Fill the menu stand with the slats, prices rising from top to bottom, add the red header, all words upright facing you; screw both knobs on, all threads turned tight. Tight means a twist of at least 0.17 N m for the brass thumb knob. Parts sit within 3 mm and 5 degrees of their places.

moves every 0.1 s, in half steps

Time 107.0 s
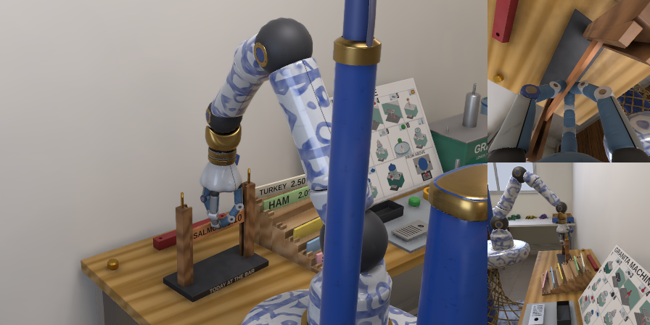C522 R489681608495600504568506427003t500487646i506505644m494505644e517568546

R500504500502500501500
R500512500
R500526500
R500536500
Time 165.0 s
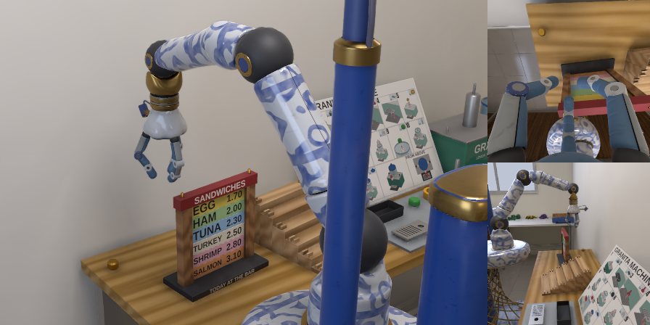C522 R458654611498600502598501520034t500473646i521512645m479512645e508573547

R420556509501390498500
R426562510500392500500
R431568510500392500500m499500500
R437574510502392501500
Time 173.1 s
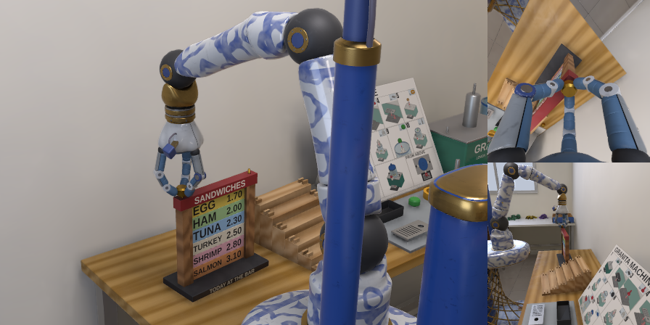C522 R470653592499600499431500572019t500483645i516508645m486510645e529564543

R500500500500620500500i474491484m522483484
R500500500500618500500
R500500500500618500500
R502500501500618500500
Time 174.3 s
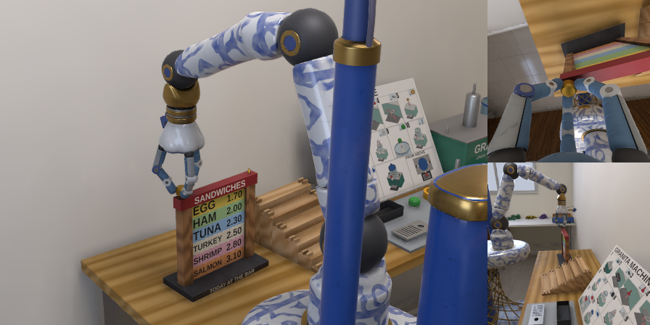C522 R470653593498600500599502490021t500481646i515510646m483507646e527563539

R500502500500470500500t500499500i501502500m499500500
R500500500500428500500i501502500m498501500
R500500500502396501500t500495500i505503500m495504500
R500500500502382501500t500492500i508504500m492507500
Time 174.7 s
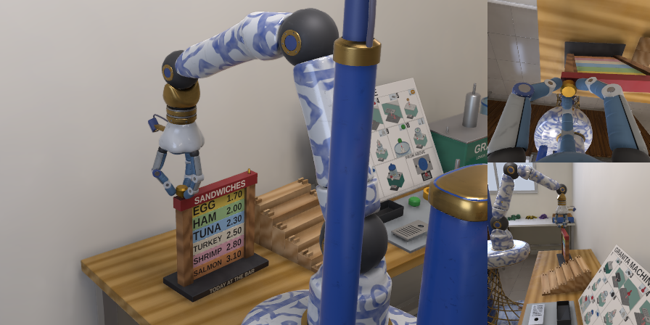C522 R470654593498600500593502536027t500478646i517512646m480508646e527563540

R502500501500380500500i508503500m494506500
R500500500500380500500t500496501i505501501
R500498500500382500500t500498501m499502501
R500498500500382500500
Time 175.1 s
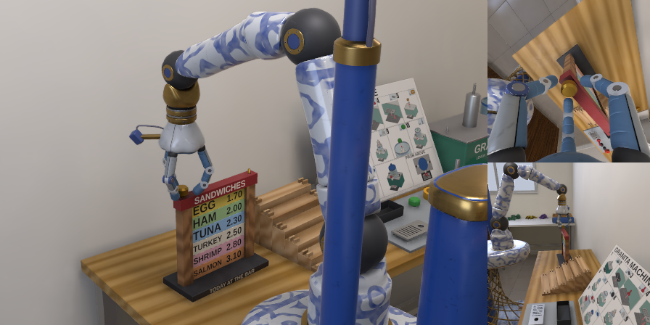C522 R470653592498600499530501595042t500471647i525515647m474514646e528563541

R500500500500380500500
R500500500500380500500
R500500500500382500500
R500500500500382500500
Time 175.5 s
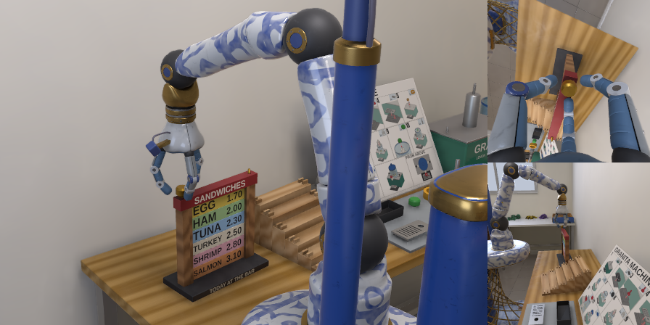C522 R470653592499600499444500583043t500471647i525515647m474515647e529564543

R500500500500382500500
R500500500500382500500e512502514
R500500500502380501500
R500498500502380501500
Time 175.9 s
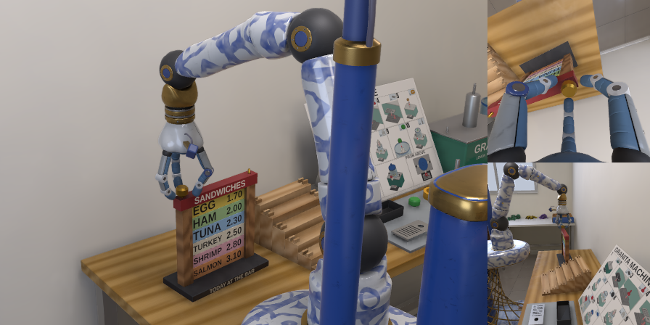C522 R470653593500600500400500509043t500471647i525515647m474515647e531564546

R500498500501382498500
R500500500501382498500
R500500500500382500500
R501500498500382500500
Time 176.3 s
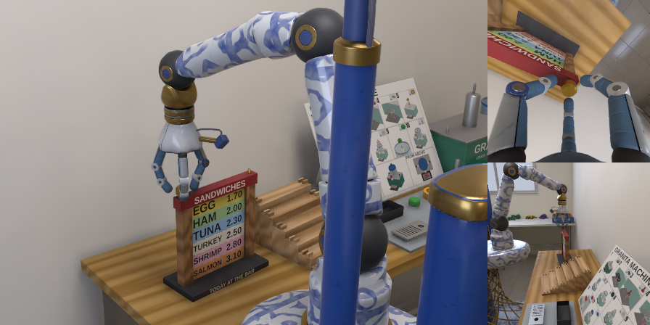C522 R470653593500600501431500428043t500471647i525515647m474515647e533564547

R500500500500380500500
R500500500500380500500
R502500501500382500500t500503500i497498500m503498500
R502500501500382500500t500509500i493495500m508496500e518506519
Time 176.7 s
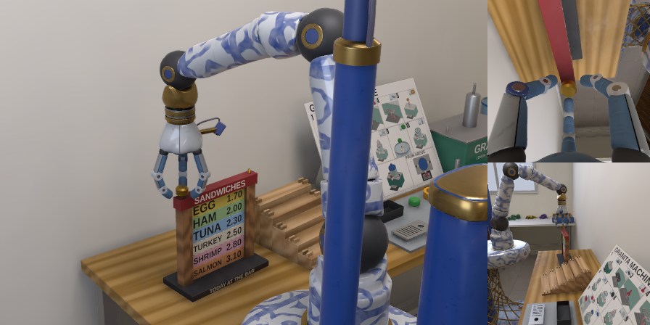C522 R470653592499600501513501401041t500472647i524514647m475514647e535565550

R500498500500390500500t500512500i490494500m511494500
R500498500500430500500t500506498i492496497m508496497
Rt500502500i498499500m502499500
Rt500503499i499499499m503499499
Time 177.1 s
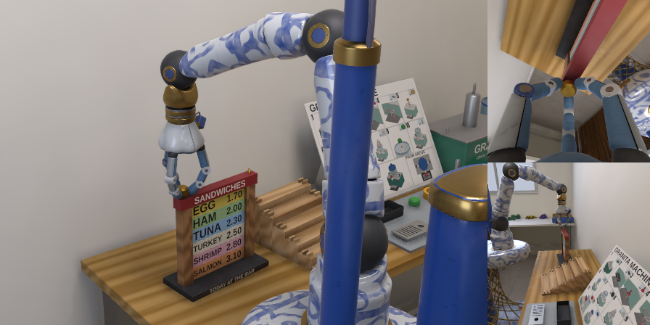C522 R470653593499600501562501421024t500480646i516510646m482510646e538566552

Rt500511496i489493495m513493495
R500500500500508500500t500519491i479488487m522487487
R500500500500550500500t500522488i475486483m526485482
R500500500500594500500i475486484m525486483
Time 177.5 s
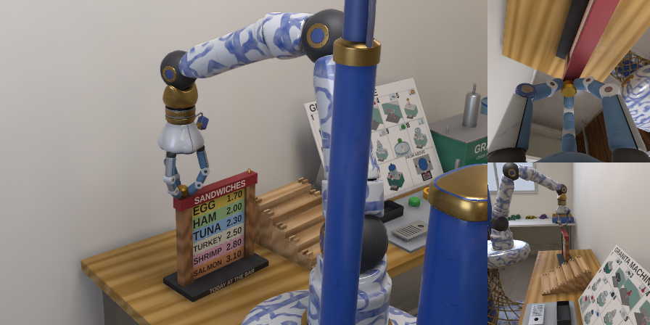C522 R470653593499600501549501413019t500482646i515508645m485509646e537566552

R500498500500614500500
R500498500500618500500i475487484m524485484
R501498498500620500500
R501498498500620500500
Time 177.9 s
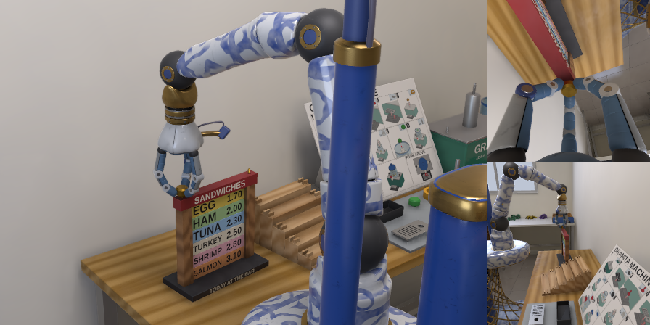C522 R470653593500600501464501407019t500482646i516507645m485510646e534565548

R500498500500618500500
R500498500500618500500
R500498500500620500500i474490484m523483484
R500498500500620500500
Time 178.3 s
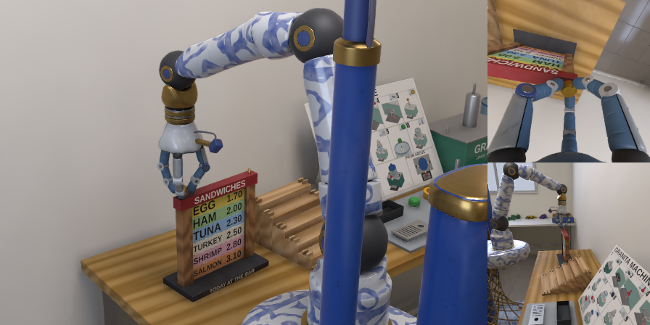C522 R470654592500600500405500470019t500483646i516507645m486511646e532564546

R500498500500618500500
R500498500500618500500m522482484
R500498500500620500500
R500498500500620500500
